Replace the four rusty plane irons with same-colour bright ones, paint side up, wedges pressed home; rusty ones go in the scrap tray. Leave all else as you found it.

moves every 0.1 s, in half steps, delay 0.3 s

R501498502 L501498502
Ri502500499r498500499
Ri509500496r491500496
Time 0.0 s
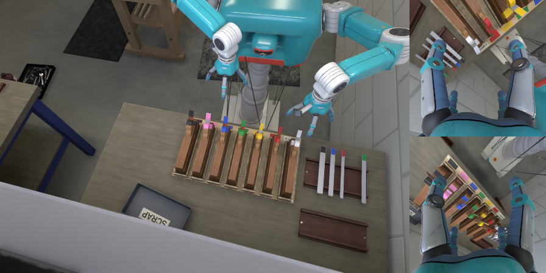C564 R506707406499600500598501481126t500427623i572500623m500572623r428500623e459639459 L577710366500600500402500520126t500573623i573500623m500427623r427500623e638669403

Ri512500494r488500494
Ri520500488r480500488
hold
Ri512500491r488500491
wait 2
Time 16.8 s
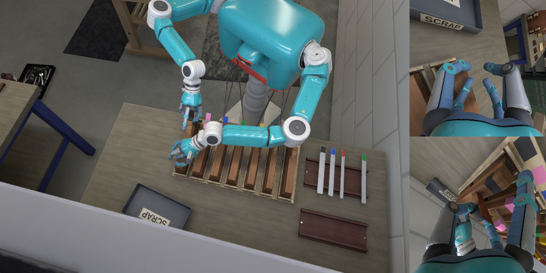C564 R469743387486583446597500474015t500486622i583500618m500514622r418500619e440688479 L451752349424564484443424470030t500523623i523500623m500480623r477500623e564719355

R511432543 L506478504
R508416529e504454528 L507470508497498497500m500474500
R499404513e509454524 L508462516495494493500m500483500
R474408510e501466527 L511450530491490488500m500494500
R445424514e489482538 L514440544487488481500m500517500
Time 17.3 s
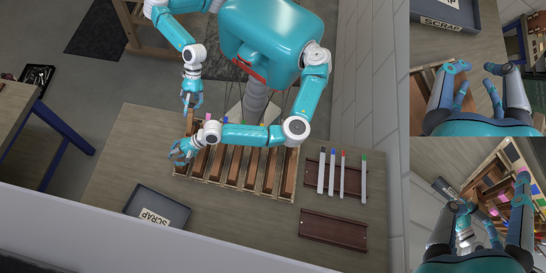C564 R470731396486583446597499474015t500486622i582500619m500514622r422500621e438681485 L451749349425564484442425470046t500523623i523500623m500464625r477500623e564718355

R420454521499498498500e478498544 L515438558485486476500m500526498
R404480523 L521440569482484475500m500524497
R398490523500500500500 L525446578482482475500m500515497
R398490525 L528456588482482475500
R400490524 L531470595484482474500e447444552
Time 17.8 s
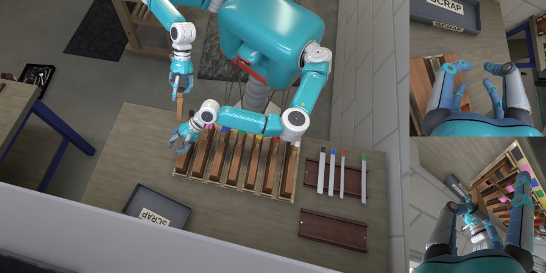C564 R460711400486583446597499475015t500486622i582500619m500514622r423500622e437674494 L454737357436572471435430471049t500523623i523500623m500461626r477500623e559706357

R398492525 L534482598484484474500m500502500
R398492525 L535490600485486476500
R402490523 L533498596485486478500
R408490521e493510515 L529514585486486480500e451470565
R420492519e495506508 L522528564489486481500e460470566
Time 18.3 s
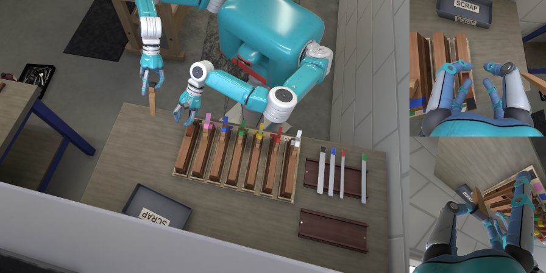C564 R432709406487583446597499475015t500486622i582500619m500514622r423500622e430679505 L463728380460577451424442470034t500523623i523500623m500476623r477500623e546691369

R441492513 L513530536492490484500e471480549
R465494509 L505526513495494491500e483494528
R484496504 L501514504
L503504501
L501498502500500500500
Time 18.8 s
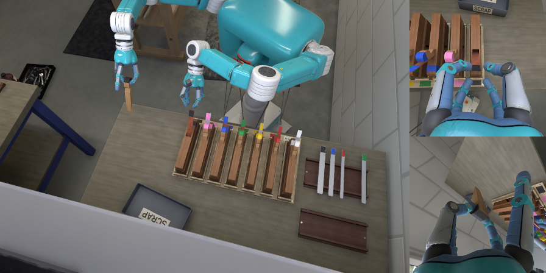C564 R408707411487583446597499475015t500486622i582500619m500514622r423500622e428682508 L470733399482576437418453467033t500523623i523500623m500477623r477500623e534683386

hold
hold
L500506496501500497500t500496500i496500500m500504500r504500500
L500518489t500495500m500505500
L498530482501502497500t500495500i495500500r505500500
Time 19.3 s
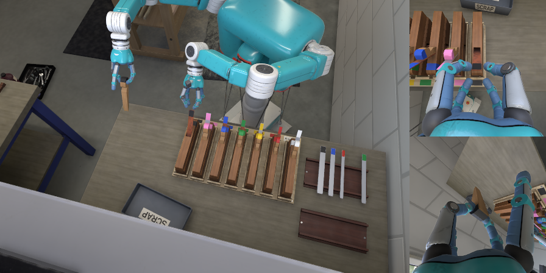C564 R407707411486583446597499474015t500486622i582500619m500514622r423500622e428683508 L470735399483575437418453467033t500523623i523500623m500477623r477500623e534684387

L495532476t500495500i495500500m500505500r505500500
L496528478t500495500i495500500m500505500r505500500
L498520484t500495500i495500500m500505500r505500500
L499508492t500495500i495500500m500505500r505500500
Lt500495500i495500500m500505500r505500500
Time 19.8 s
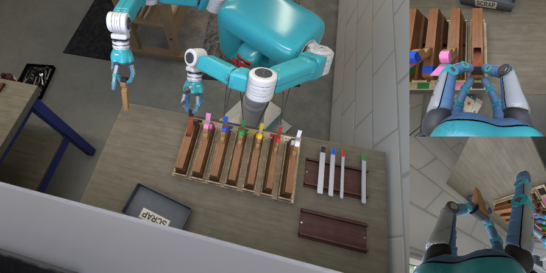C564 R407707411486583446597499474015t500486622i582500619m500514622r423500622e428683508 L469741395484576437417455467023t500518623i518500623m500481623r482500623e534687385

Lt500495500i495500500m500505500r505500500
Lt500495500i495500500m500505500r505500500
Lt500500499i495500500m500506500r505500500
Li494500500m500506500r506500500
Lt500498499i498500499m500502499r502500499
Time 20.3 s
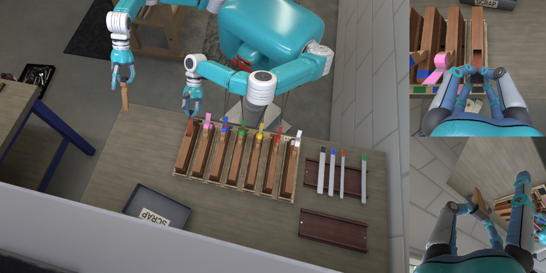C564 R407707411486583446597499474015t500486622i582500619m500514622r423500622e428683508 L468744393483576437417455467008t500510624i511500623m500489623r489500623e534689383

Lt500484491i480500486m500520486r520500486
L503490508t500472481i465500467m500534468r534500468
Ri501500499m500460459r501500500 L506478517t500468471i459500452m500540452r540500453
L508466527t500473478i464500463m500536463r536500463
L511458534t500478483i468500471m500532471r531500471
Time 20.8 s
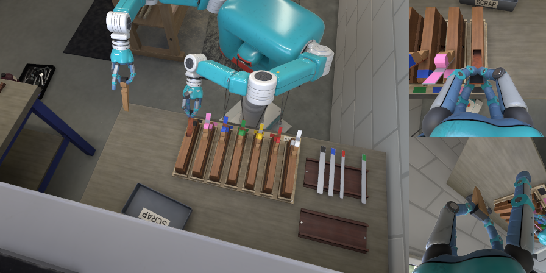C564 R407707411486583446597499474015t500486622i582500619m500514622r423500622e428683508 L468744393483576437417455467002t500508623i508500624m500493623r493500623e534689383

Ri498500501 L511444543t500475480i465500466m500535465r534500466e500452530
L513434553t500473476i463500460m500537459r537500460e504438539
Rt500531476i496500502 L515428558t500470473i461500455m500539454r539500455e507430548
L516430554i461500454e509438548
L511422534496500501500e517434547
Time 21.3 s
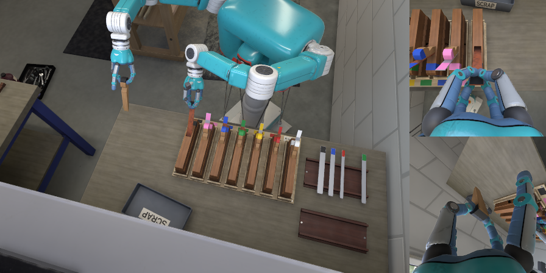C564 R407707411486583446597499474015t500486622i583500619m500514622r425500622e428683508 L470735400484576438417455467000t500506622i507500622m500494622r494500622e534682387

Ri497500501 L504414516491500503500t500471473e521442539
L500410494487500505500e522450530
L498418482484500504500e524454530
Ri498500501 L496438482486500503500e520464525
L498462490492500503500
